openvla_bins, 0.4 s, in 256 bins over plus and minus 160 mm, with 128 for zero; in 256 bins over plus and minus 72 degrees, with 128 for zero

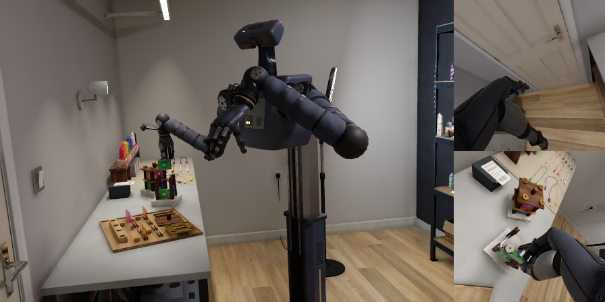R -327 49 2225, 11 99 -9, -11 10 99, 1, tips 15 35 125, 21 51 123, 5 50 121, -13 68 122, -28 70 109. L -2 4 1178, 6 99 16, 84 -14 52, 96, tips 15 12 123, 21 -106 124, 4 -106 125, -13 -107 122, -28 -104 102. Base. Camera 625, -6 -99 -16

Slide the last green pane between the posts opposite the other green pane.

125 121 184 128 143 131 0 128 128 128 128 128 128 128 128 128 128 128 128 128 128 128 128 128 128 128 128 128 255 128 128 128 128 128 128 128 128 128 128 128 128 128 128 128 128 128 128
